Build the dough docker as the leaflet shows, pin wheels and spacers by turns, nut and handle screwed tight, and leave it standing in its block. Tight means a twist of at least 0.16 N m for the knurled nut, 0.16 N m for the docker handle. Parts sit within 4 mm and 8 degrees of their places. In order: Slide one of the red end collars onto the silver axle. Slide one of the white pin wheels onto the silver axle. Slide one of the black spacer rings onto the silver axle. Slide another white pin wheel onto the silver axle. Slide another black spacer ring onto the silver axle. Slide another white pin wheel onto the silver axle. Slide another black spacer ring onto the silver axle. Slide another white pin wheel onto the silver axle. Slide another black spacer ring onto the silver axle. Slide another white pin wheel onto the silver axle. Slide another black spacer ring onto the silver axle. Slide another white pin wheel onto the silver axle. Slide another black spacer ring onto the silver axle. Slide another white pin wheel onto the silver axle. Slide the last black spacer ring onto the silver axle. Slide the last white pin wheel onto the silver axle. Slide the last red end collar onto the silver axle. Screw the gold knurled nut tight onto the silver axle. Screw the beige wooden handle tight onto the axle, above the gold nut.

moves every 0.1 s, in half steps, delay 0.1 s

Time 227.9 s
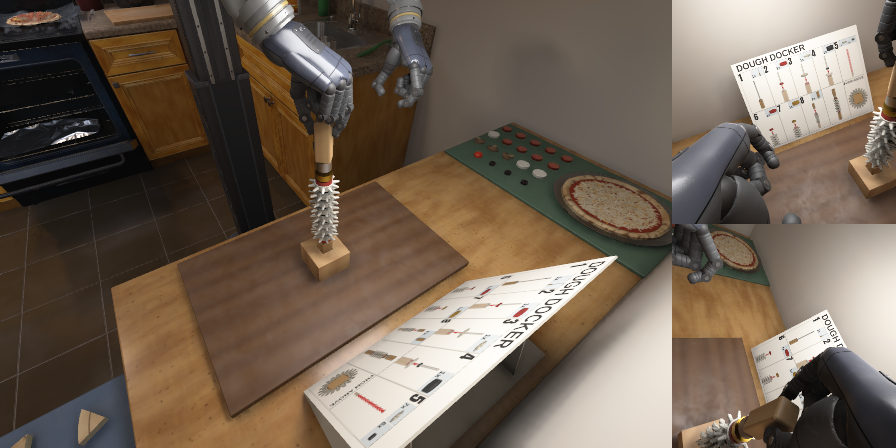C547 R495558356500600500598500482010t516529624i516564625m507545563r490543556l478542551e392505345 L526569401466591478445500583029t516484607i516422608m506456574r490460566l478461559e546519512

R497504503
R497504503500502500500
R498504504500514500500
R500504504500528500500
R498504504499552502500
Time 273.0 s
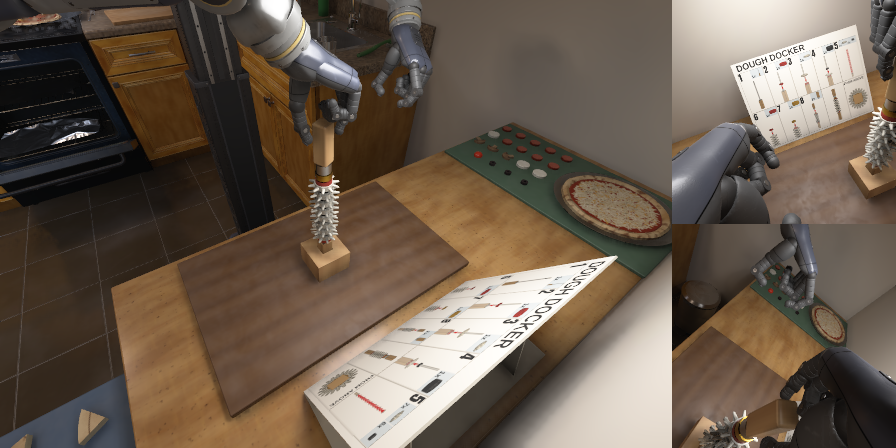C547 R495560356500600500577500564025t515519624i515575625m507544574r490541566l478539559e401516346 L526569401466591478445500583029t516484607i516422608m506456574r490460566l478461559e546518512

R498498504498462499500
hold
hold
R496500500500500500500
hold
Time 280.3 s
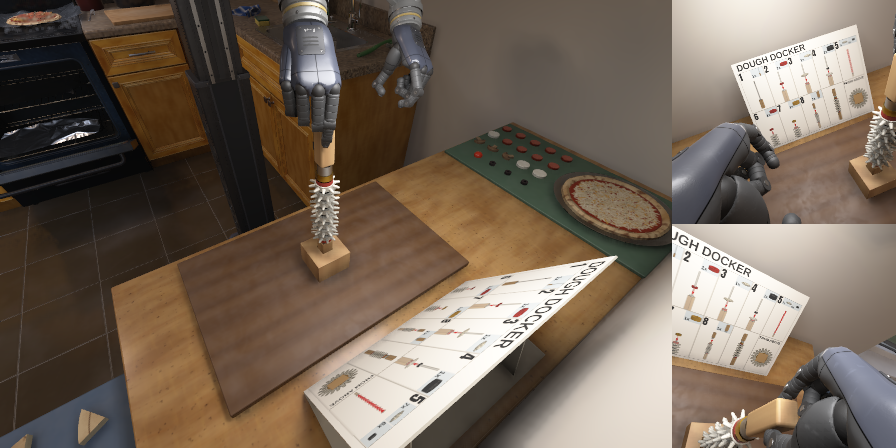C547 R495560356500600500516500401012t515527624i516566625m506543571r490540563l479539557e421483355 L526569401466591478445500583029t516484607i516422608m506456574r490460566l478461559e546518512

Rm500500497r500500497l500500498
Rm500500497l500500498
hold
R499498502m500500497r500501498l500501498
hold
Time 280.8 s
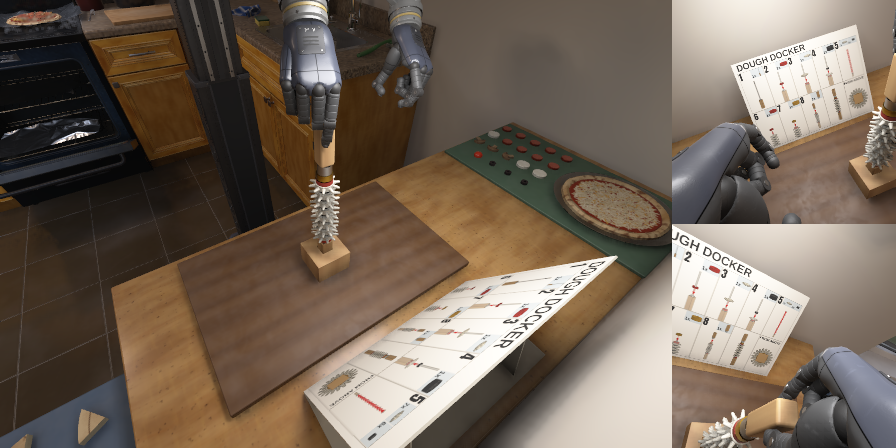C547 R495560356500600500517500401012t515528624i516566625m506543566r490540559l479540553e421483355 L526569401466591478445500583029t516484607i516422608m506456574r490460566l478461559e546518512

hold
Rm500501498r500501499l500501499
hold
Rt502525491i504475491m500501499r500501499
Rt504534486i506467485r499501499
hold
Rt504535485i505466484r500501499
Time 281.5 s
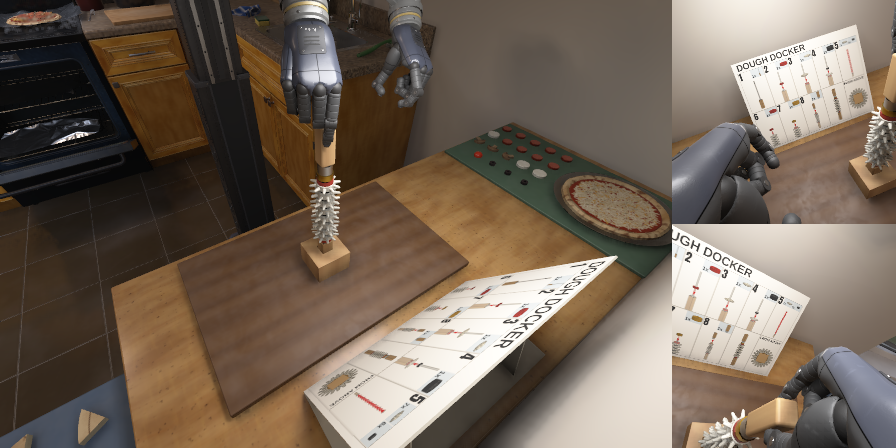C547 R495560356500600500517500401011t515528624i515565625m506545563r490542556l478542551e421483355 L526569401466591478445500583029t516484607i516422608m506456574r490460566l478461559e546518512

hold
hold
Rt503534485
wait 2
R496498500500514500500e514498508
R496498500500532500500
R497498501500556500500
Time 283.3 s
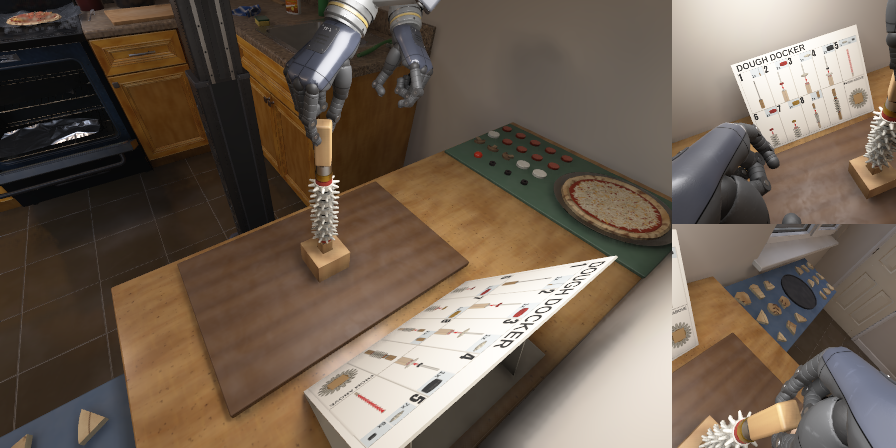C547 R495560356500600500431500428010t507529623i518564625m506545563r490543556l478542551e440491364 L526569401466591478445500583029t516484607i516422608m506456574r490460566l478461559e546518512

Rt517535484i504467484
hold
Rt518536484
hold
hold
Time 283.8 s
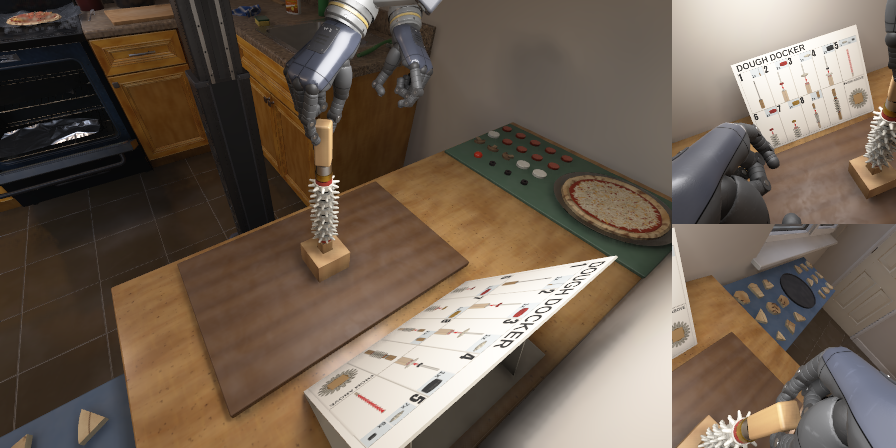C547 R495560356500600500430500428011t509528624i517564625m506545563r490543556l478542551e440491364 L526569401466591478445500583029t516484607i516422608m506456574r490460566l478461559e546518512

hold
Rt517537484i505468485
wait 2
R495498502500516500500t518537483e511494511
R495498502500528500500e518492519
R497498503500520500500
R497498503500510500500t521537483
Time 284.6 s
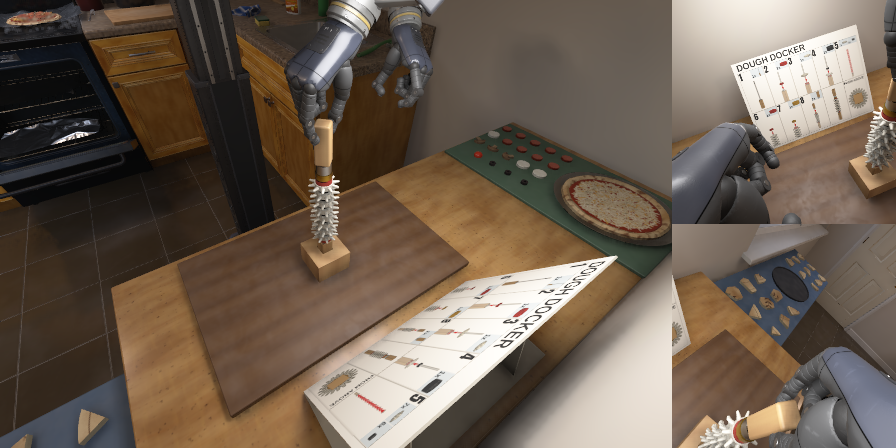C547 R495560356500600500426500433011t509528624i517565625m506545563r490543556l478542551e441490365 L526569401466591478445500583029t516484607i516422608m506456574r490460566l478461559e546518512

hold
hold
R495498502
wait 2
R495496502t512520494i501482494
Rt500499500i500499500
R495494502t500498500i500501500
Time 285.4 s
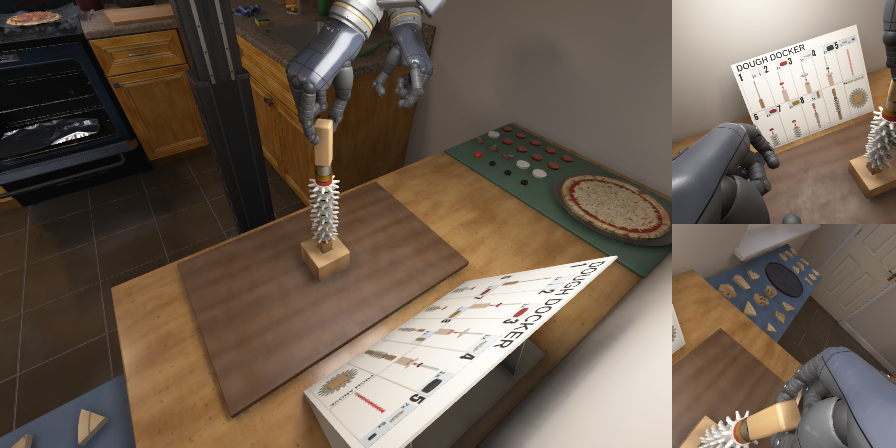C547 R495560356500600500423500437011t508528624i517565625m506545563r490543556l478542551e441490366 L526569401466591478445500583029t516484607i516422608m506456574r490460566l478461559e546518512

R497492503t501498500i500503500
R497488503t502498500i500504500
R496482500t503492500i499508500m500499503r500499502l500499501
R491472501t506483500i498518500m500500506r500497503l500499504
R481464503t506478500i498525499m500500506r500498506l500499503
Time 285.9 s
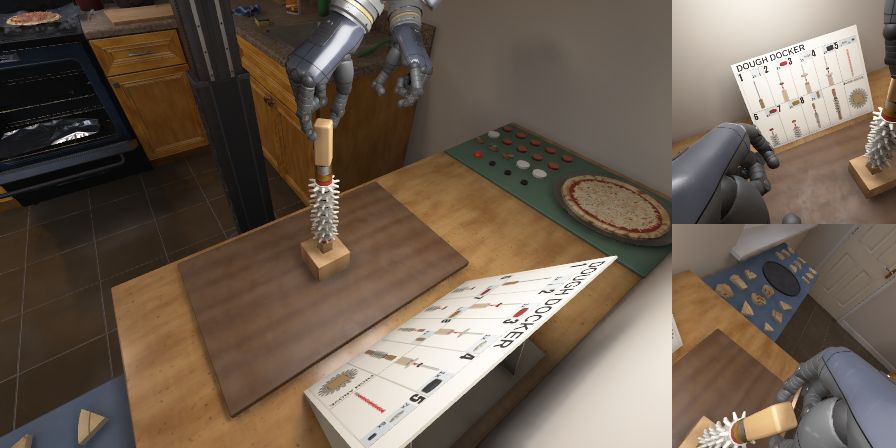C547 R495558356500600500421500438019t508523624i518570626m506544563r490543556l478541551e441489366 L526569401466591478445500583029t516484607i516422608m506456574r490460566l478461559e546518512

R465464507t504479500i498522499m500500506r500499504l501499505
R448468510t502487500i499511499m500500505l500500503e460464483
R429478513i500503500m500499504r500500502l500500503
R412488517t501499500m500500503r500500502l500500502
R405492518
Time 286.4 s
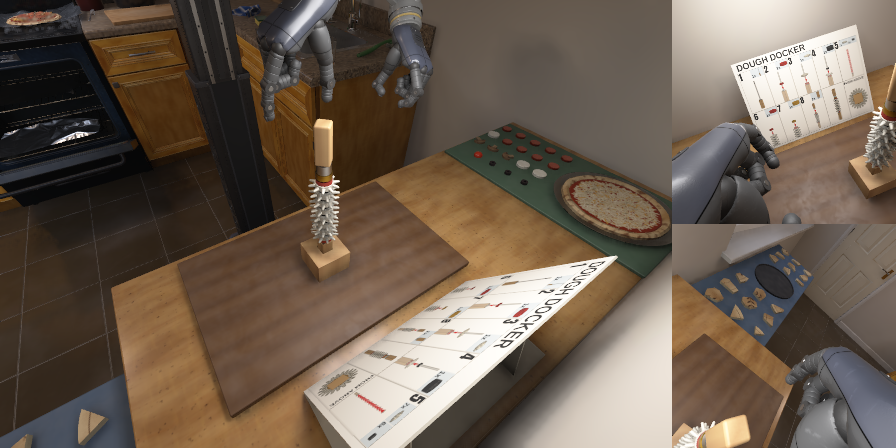C547 R486550358500600500421500438057t514498624i515596625m506544572r490540562l478540557e432481362 L526569401466591478445500583029t516484607i516422608m506456574r490460566l478461559e546518512

R407494519r500500502
R416494519r500500502l501500501e437500473
R428494515r500500502e447506477
R448496510l500499501e461506484
R466498507l500499501e476506490
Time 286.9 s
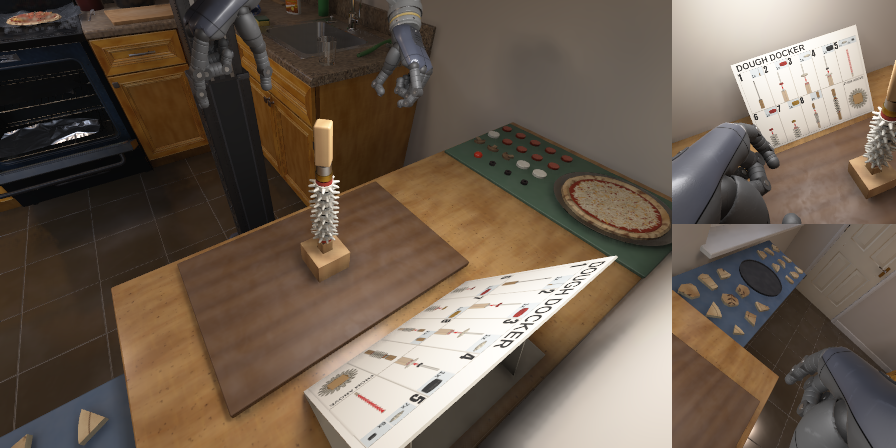C547 R463548363501600500421501438057t515498624i516596625m506544574r490540565l479540559e413478354 L526569401466591478445500583029t516484607i516422608m506456574r490460566l478461559e546518512

R483500504e490508493
hold
hold
hold
hold
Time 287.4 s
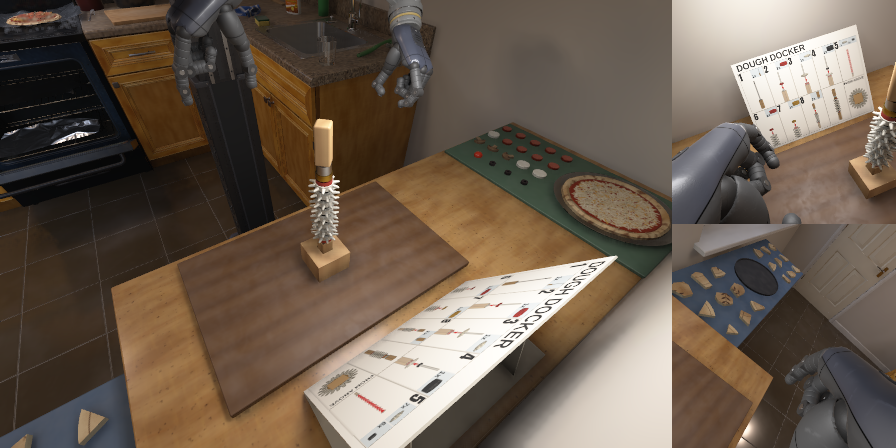C547 R457547364500600500421500438057t515498624i516596625m506544574r490540566l479539560e410479353 L526569401466591478445500583029t516484607i516422608m506456574r490460566l478461559e546518512

hold
hold
hold
hold
hold
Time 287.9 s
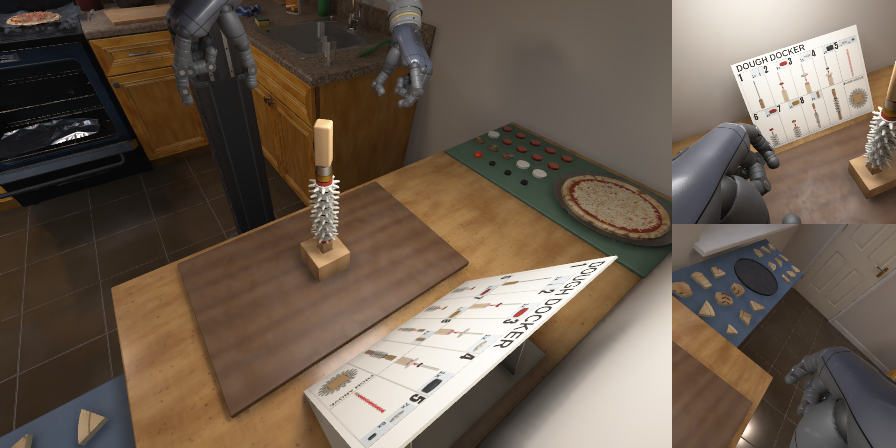C547 R457547364500600500421500438057t515498624i516596625m506544574r490540566l479539560e410479353 L526569401466591478445500583029t516484607i516422608m506456574r490460566l478461559e546518512

hold
hold
hold
hold
hold
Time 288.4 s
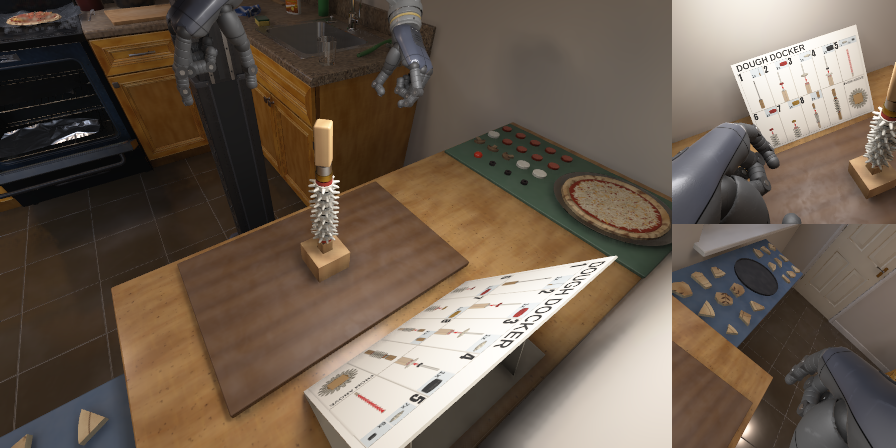C547 R457547364500600500421500438057t515498624i516596625m506544574r490540566l479539560e410479353 L526569401466591478445500583029t516484607i516422608m506456574r490460566l478461559e546518512

done
